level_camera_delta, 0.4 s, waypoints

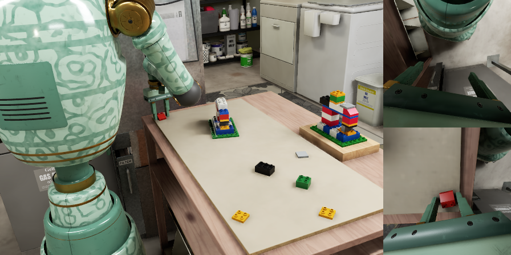R -167 542 1344, 1 100 0, -87 0 -50, 43. L -421 608 1182, 0 100 0, -100 0 7, 110. Base. Camera 1321, -3 41 91, 100 8 0

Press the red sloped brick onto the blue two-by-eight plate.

R500501500500500500480 L500500500 B500500500
